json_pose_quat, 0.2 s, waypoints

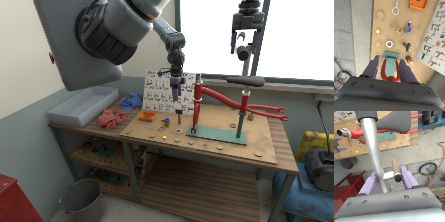R 515 -240 539, 0 0 -100, 64 -77 1, 61. L 418 65 261, 0 0 -100, 77 64 0, 55. Base. Camera -79 -694 698, 42 75 -50, 85 -52 -6
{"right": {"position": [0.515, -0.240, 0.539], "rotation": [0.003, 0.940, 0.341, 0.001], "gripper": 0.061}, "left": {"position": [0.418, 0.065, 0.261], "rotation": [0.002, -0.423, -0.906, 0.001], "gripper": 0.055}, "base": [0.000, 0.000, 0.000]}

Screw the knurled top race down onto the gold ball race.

{"right": {"position": [0.515, -0.240, 0.541], "rotation": [0.002, 0.940, 0.341, 0.001], "gripper": 0.051}, "left": {"position": [0.418, 0.065, 0.207], "rotation": [-0.002, -0.423, -0.906, 0.000], "gripper": 0.058}}
